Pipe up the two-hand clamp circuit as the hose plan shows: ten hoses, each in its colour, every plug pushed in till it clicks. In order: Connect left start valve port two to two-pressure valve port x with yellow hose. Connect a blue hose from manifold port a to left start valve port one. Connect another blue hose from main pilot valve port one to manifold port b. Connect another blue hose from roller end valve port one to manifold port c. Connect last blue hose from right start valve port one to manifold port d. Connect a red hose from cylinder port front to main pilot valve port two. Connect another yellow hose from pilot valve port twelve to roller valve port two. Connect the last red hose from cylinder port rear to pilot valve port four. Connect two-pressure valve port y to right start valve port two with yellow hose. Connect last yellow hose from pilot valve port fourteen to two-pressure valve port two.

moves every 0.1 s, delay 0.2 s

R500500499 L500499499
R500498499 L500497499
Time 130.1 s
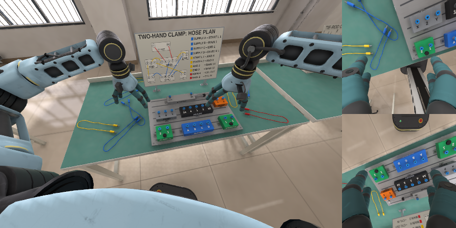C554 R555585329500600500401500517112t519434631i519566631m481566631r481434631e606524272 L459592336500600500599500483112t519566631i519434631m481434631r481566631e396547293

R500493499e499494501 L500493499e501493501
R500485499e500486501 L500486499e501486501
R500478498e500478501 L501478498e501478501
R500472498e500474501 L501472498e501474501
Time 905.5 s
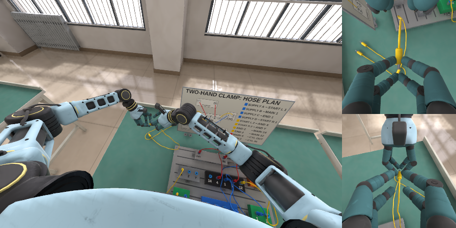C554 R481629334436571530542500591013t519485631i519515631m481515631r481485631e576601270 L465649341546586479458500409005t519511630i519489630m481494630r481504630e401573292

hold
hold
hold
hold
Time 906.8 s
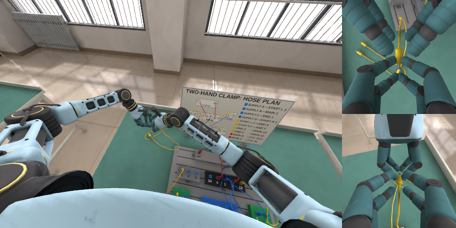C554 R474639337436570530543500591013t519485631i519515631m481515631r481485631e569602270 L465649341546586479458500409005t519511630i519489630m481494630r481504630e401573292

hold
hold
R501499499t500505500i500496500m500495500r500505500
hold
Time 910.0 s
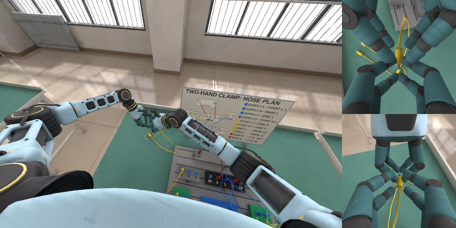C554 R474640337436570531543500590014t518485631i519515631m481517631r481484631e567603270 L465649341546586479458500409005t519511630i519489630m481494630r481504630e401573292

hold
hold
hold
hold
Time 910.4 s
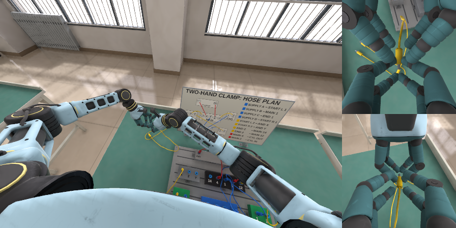C554 R474640337436570531543500590014t518485631i519515631m481515631r481485631e567603270 L465649341546586479458500409005t519511630i519489630m481494630r481504630e401573292

hold
hold
R501500498499500500500
R500501498499500499500t500505500i500495500m500496500r500505500
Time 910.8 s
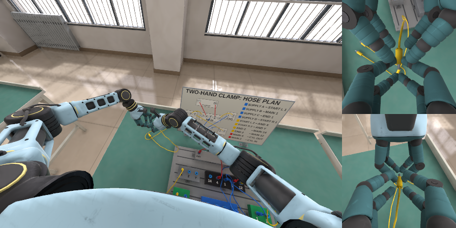C554 R474640337436570531543500590014t518485631i519515631m481515631r481485631e567603270 L465649341546586479458500409005t519511630i519489630m481494630r481504630e401573292

hold
Rt500505500
R501499499t500505500i500495500m500496500r500505500
Rt500505500i500495500m500496500r500505500
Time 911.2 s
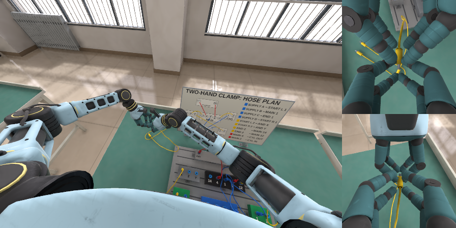C554 R473641337437571530543500590005t518490631i519511631m481512631r481489631e567602270 L465649341546586479458500409005t519511630i519489630m481494630r481504630e401573292

Rt500505500i500495500m500496500r500505500
Rt500505500i500495500m500495500r500505500
Rt500505500i500494500m500495500r500506500
Rt500506499i500493499m500494499r500506499
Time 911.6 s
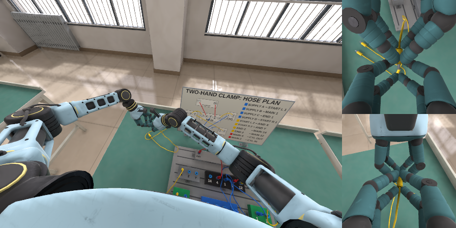C554 R474641337437571530543500590000t518494632i519508632m481510632r481492632e567602270 L465649341546586479458500409005t518511630i519489630m481494630r481504630e401573292

Rt500504499i500494499m500497499
Rt500512494i500483491m500483492r500517491
Rt500523486i500466477m500466479r500533478
Rt500533475i500455458m500454461r500545459
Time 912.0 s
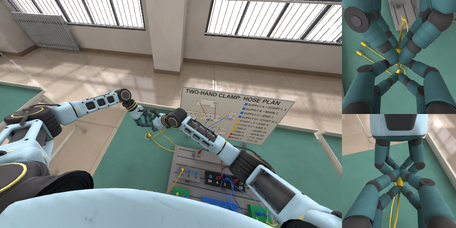C554 R474641337437571530543500590000t518497632i519506633m481509632r481493632e567602270 L465649341546586479458500409005t518511630i519489630m481494630r481504630e401573292

Rt500534472i500453453m500452455r500547453
Rt500533473r500547454
hold
hold
Rr500546454 Lt500483492i501527484
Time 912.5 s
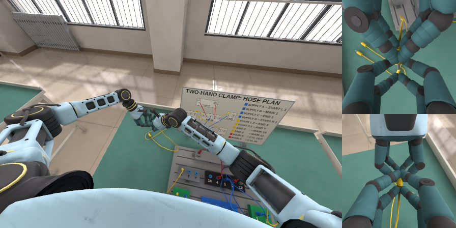C554 R474641337437571530543500590000t518498630i519506633m481508632r481494632e567602270 L465649341546586479458500409005t518511630i519489630m481494630r481504630e401573292

hold
hold
hold
Lt500489495i501518491m500517491r500484491
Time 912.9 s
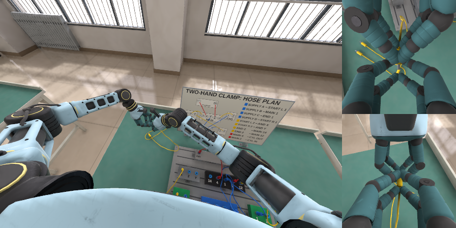C554 R474641337437571530543500590000t518498630i519506633m481508632r481494632e567602270 L465649341546586479458500409005t518511630i519489630m481494630r481504630e401573292

Lt500497499i500505498m500504498r500496498
Lt500502500i500498500m500498500r500502500
Lt500503500i500496500m500496500r500503500
Lt500506500i500493500m500491500r500509500
Lt500508500i500492500m500490500r500511500
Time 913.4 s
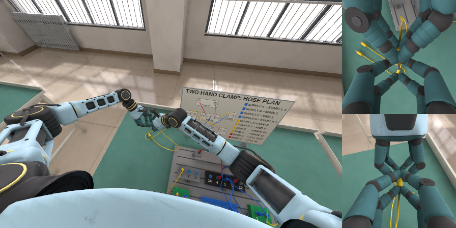C554 R474641337437571530543500590000t518498630i519506633m481508632r481494632e567602270 L465649341546586479458500409009t518513631i519487631m481492630r481506630e401573292

Li500496501r500510501
Lt500502501m500495501
Lr500504501
hold
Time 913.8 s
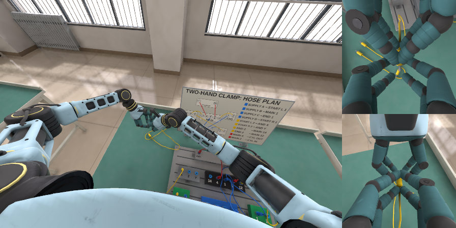C554 R473641337437571530543500590000t518498630i519506633m481508632r481494632e567602270 L465649341546586479458500409023t518520631i519481631m481483630r481516630e401573292

L499498500m500499500
L493493503
R503499498 L487494506501502503500
R509497495e510499500 L485511509506509510500
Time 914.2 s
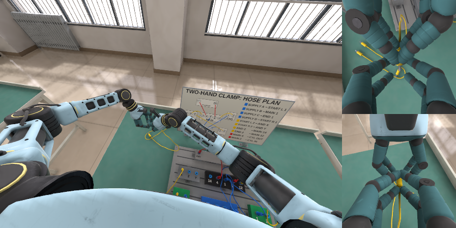C554 R473641337437571530543500590000t518498630i519506633m481508632r481494632e567602270 L464648341546586479458500409022t518519631i519481631m481481631r481519631e401573292

R517493491 L487535511511517518500
R527490486 L493557511516524523500
R531488484 L497568510519526525500
R529489485t500530477i500455458m500458462r500542460 L499567507519524522500
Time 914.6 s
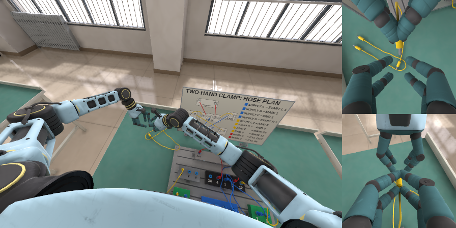C554 R479639335437571530543500590000t518498630i519506633m481507631r481496631e573603269 L459658346527595482443501418022t518519631i519481631m481481631r481519631e407575296

R522491488t500527481i500458465m500461468r500539467 L499559504517519517500e530520507
R511495492t500524485i500462471m500465474r500535473 L498545502512512510500e524516504
R504498496t500521488i500467477m500469480r500531479 L498532501507507505500
Rt500517490i500472482m500474484r500526483 L499517500
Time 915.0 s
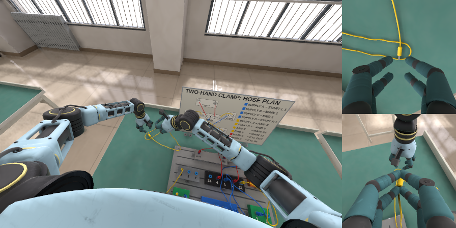C554 R487635331437571530543500590000t518498631i519506633m481507631r481495632e580603265 L457680348502600497424500435022t518519631i519481631m481481631r481519631e417582299

Rt500514493i500477487m500480489r500521488 L500507499502501501500
Rt500510495i500483491m500486493r500515492 L501501499
Rt500507497i500488494m500490496r500510495
hold
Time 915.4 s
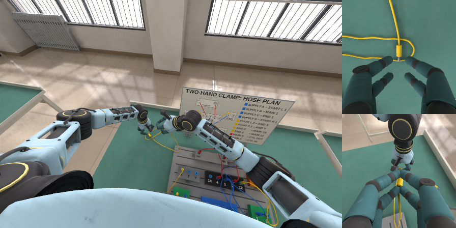C554 R487636330437571530543500590000t518497631i519507633m481507632r481495632e581603265 L457685349501600500423500436022t518519631i519481631m481481631r481519631e419584299

Ri500487494r500511495
hold
hold
hold
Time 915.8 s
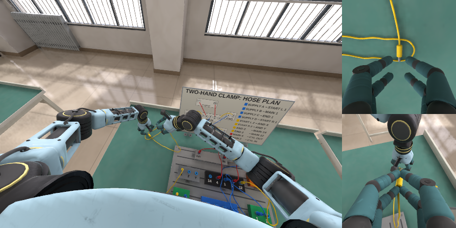C554 R487636330437571530543500590000t518497632i519508633m481507632r481494632e581603265 L457685349501600500423500436022t518519631i519481631m481481631r481519631e419584299

hold
hold
hold
hold
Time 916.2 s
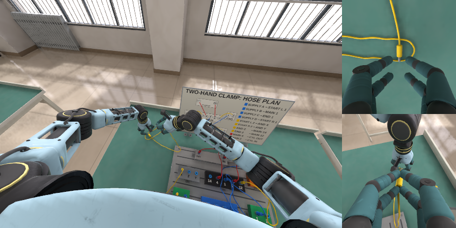C554 R487636330437571530543500590000t518497632i519508633m481507632r481494632e581603265 L457685349501600500423500436022t518519631i519481631m481481631r481519631e419584299

hold
hold
hold
hold
hold
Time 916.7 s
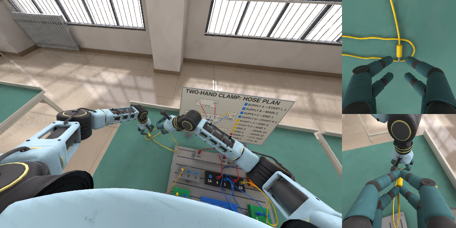C554 R487636330437571530543500590000t518497632i519508633m481507632r481494632e581603265 L457685349501600500423500436022t518519631i519481631m481481631r481519631e419584299

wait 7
L501507498
L501515498
L501519498
L500518499
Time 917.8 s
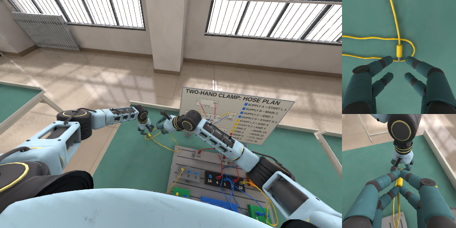C554 R487636330437571530543500590000t518497632i519508633m481508632r481494632e581603265 L457687349501600500423500437022t518519631i519481631m481481631r481519631e421586299

L500515498
L500512498t500494500i500506500m500505500r500495500
L500507499
Lt500494500i500506500m500505500r500495500
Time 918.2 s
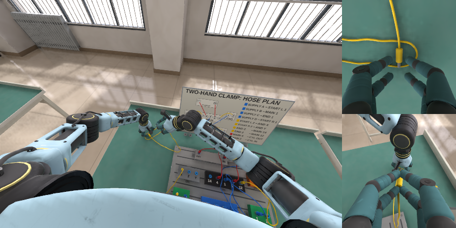C554 R487636330437571530543500590000t518497632i519508633m481508632r481494632e581603265 L457693349501600500423500436022t518519631i519481631m481481631r481519631e425589298

Lt500494500i500506500m500505500r500495500
Lt500494500i500506500m500505500r500495500
L501503499t500499500i500501500m500505500r500495500
Lm500505500r500495500
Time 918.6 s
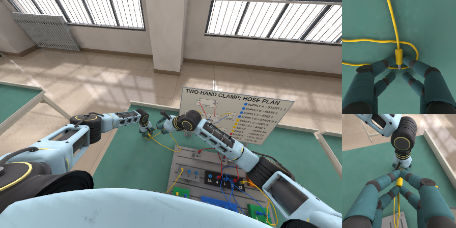C554 R487636331437571530543500590000t518497632i519508633m481508632r481494632e581603266 L457694349501600500423500436009t518513632i519487632m481488631r481513631e426590299

Lm500505500r500495500
Lm500505500r500495500
Lt500495498i500507497m500505498r500495498
Lt500488495i500518492m500514492r500486493
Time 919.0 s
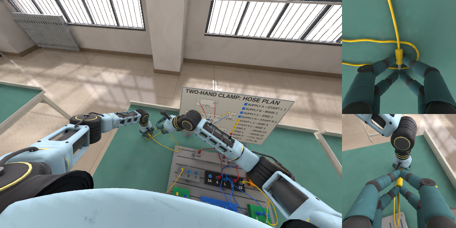C554 R487636331437571530543500590000t518497632i519508633m481508632r481494632e581603266 L457694349501600500423500436009t518513631i519487631m481492631r481508631e426590299

Lt500481491i500527485m500523485r500477486
L500501498t500481491i500529484m500524484r500475484
L500493498
L500482498
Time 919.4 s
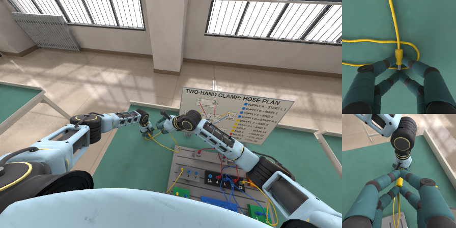C554 R487636331437571530543500590000t518497632i519508633m481508632r481494632e581603266 L457694349501600500423500436006t518511630i519489631m481495630r481506630e426590299

L501467498500499500500
R501498497500499500500 L501455498499499499500
R502493496499495498500 L502441497498498498500e471470504
R503487495498489495500 L503429496497498498500
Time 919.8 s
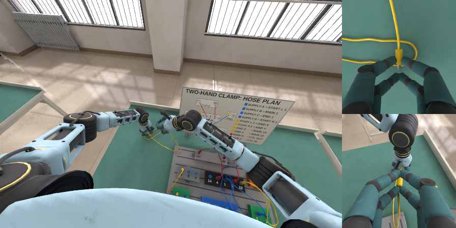C554 R487636330437571530543500590000t518497632i519508633m481508632r481494632e581603265 L457686348501600500423501436005t518511630i519489631m481496630r481506630e418585298

R505479492497480491500 L504421496496498498500
R507472489497471487500 L504418495495498497500
R510470484498463484500 L505417495495497496500
R513472480499457483500i500486494m500489495r500512495 L507417493494496496500e483470498
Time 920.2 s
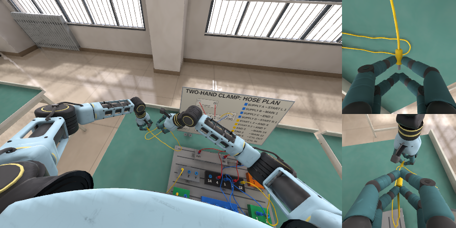C554 R488631329438577518527500596000t518497632i519508633m481508632r481494632e581597272 L458662348503600498425501434005t518511630i519489631m481496630r481506630e407572298

R515476477501454484500t500509496i500484493m500488494r500514494 L511418489492494494500e487471499
R517481476502453485500t500510496i500483492m500486494r500515493 L516421484489491491500
R518485475504452486500t500511495i500482491m500485493r500516492 L526433475483485483500
R519488475506452487500i500481490m500484492r500517491 L535449466478481476500
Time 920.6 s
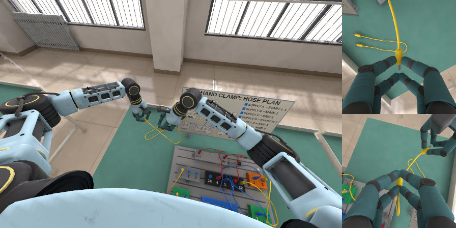C554 R494621320456589487468498595000t518497632i519507633m481508632r481495632e579586282 L462628344512599490430501428005t518511630i519489631m481496630r481506630e401562297

R520490475508451488500t500511494 L539472461476478469500
R521491475509451490500t500507497i500487494m500490496r500511495 L538493459476478464500
R522493475510451492500e507479508 L535514461478479463500
R524494474510452493500e514474507 L531529465482482465500
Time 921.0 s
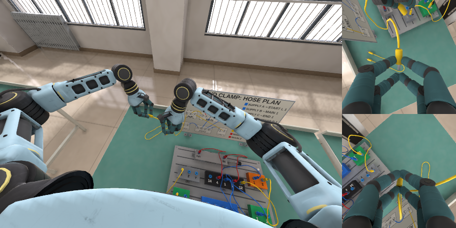C554 R501617311481596477420498560000t518497632i519507633m481508632r481495632e577579286 L476616331549583474451501413005t518510630i519489631m481496630r481506630e395563291

R526496475511452495500m500490495e518478503 L523541474488486473500
R528497476511451497500e522485498 L516547482493491483500
R528500477511451499500e525490494 L510543488496495491500
R528501478511451501500t500508496m500489495 L507534492498497496500t501483492i500529483
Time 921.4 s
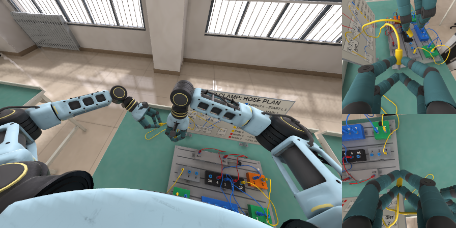C554 R510616304497599484401499512000t518496632i519508633m481508632r481494632e584572288 L485626322577558473466500406005t518510630i519489631m481496630r481506630e393571284

R528502479510451503500t500509496i500485493m500488495r500512494 L504519495500498498500
R529503479509451504500t500510495i500484492m500487494r500514493 L502508497
R529504480508452505500i500482491m500485493r500515492
R528506481507452506500t500511494i500481490m500484492r500516491
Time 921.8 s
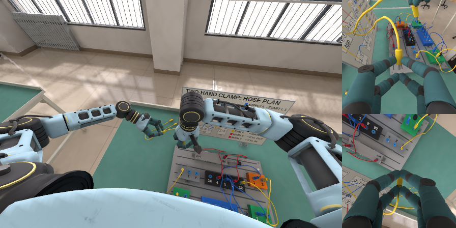C554 R519617297500600498412499453000t518497632i519508633m481508632r481495632e596570283 L487637320581552474470500405005t519510630i519489631m481496630r481506630e394576284

R528508482505452507500t500507497i500487494m500490496r500511495
R527510483504451508500
R526514484503451508500
R525518484502451509500r500511495
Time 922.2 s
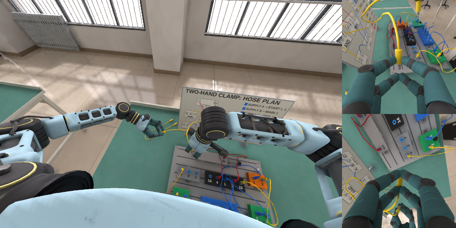C554 R529619292491599504455500411000t518497632i519508633m481508632r481495632e611568271 L487637320581552475470500405005t519510630i519489631m481496630r481506630e394576284

R523525485501452509500
R521533486499454509500
R517542488499461508500
R513549491499469506500
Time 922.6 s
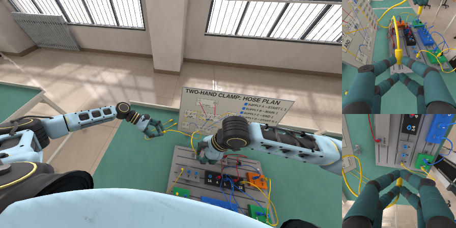C554 R538628286478597495521500402000t518496632i519508633m481508632r481494632e620568258 L487637320581552475470500405005t519510630i519489631m481496630r481506630e394576284

R509552493499478504500e497513497
R506553495499486502500t500508496i500486493m500489495r500512494e494514502
R504552496500491501500t500509495i500484492m500487494r500513493
R503551496500493501500t500510495i500483492m500486494r500515493
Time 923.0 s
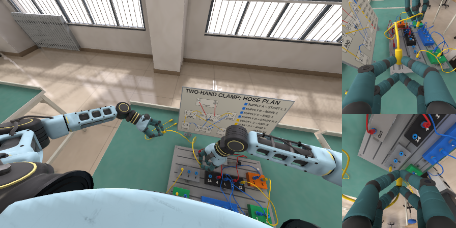C554 R542647283475596485550499413000t518496632i519508633m481508632r481494632e620573255 L487637320581553475470500405005t519510630i519489631m481496630r481506630e394576284

R503543496500495501500t500511495i500482491m500485493r500516492
R502532497500496501500i500481490m500484492r500517491
R501518498t500512494i500479489m500482491r500518490
Rt500513493i500478488m500481490r500519489
